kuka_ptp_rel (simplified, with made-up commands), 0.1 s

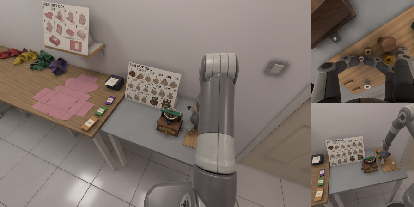R joints 9 50 -10 105 10 29 21, 563 -158 21, 1 -1 -100, 50 -87 1, 7, tips 0 -18 158, 30 107 171, 0 13 160, -30 112 167. Torso joints 812. Base. Camera 19 152 900, 67 -4 -74, -6 -100 0

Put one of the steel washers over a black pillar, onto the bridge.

PTP_REL {A1 -1.37, A2 -1.76, A3 -0.72, A4 0.72, A5 -0.43, A6 1.28, A7 0.82}
GRIP(0.0)
